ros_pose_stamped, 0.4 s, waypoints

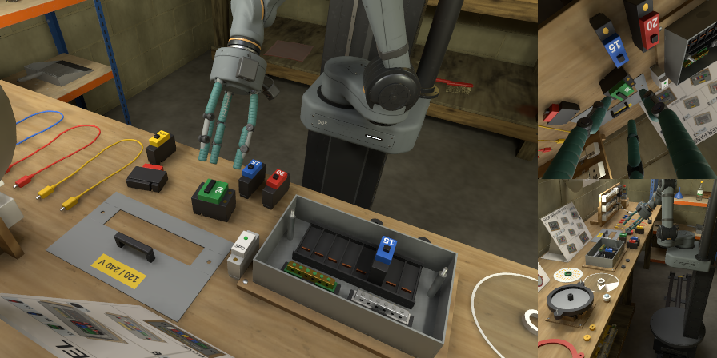R 469 -128 956, 67 11 -74, -20 98 -4, 62. Camera 933 198 1401, -68 -32 -66, -45 89 3
pose: {position: {x: 0.4691, y: -0.1278, z: 0.9555}, orientation: {x: -0.101, y: 0.927, z: 0.019, w: 0.362}}
gripper: {position: 0.0617}

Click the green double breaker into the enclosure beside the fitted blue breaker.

pose: {position: {x: 0.4917, y: -0.1238, z: 0.9544}, orientation: {x: -0.232, y: 0.923, z: -0.026, w: 0.307}}
